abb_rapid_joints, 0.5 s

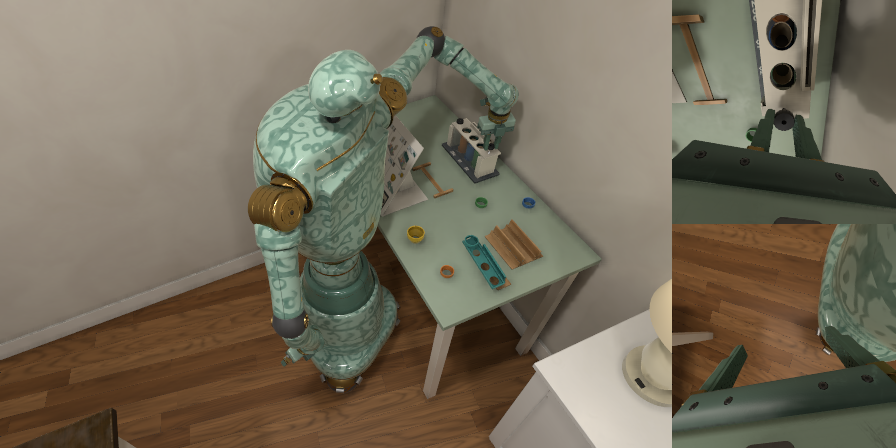R joints 25 26 -123 53 -122 31 -117, 22 -298 480, -41 -5 -91, 20 97 -15, 110. L joints 58 100 -79 100 112 -73 152, 298 584 911, 0 1 -100, 76 65 1, 26. Torso joints 350. Base. Camera 602 -669 1956, -42 49 -77, 82 57 -8
T_ROB_R: MoveAbsJ [24.7,26.2,-123.5,52.6,-121.5,30.7,-116.6], vmax, fine, tool0;
T_ROB_R: g_MoveTo 110.0;
T_ROB_L: MoveAbsJ [57.9,100.4,-79.0,100.3,111.8,-73.3,151.6], vmax, fine, tool0;
T_ROB_L: g_MoveTo 26.3;
Set_torso [350.5];
Set_base [0.0,0.0,0.0];

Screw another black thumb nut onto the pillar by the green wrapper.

T_ROB_L: MoveAbsJ [57.0,99.5,-80.2,99.3,110.8,-70.6,121.0], vmax, fine, tool0;
T_ROB_L: g_MoveTo 17.7;
Set_base [0.0,0.1,0.0];
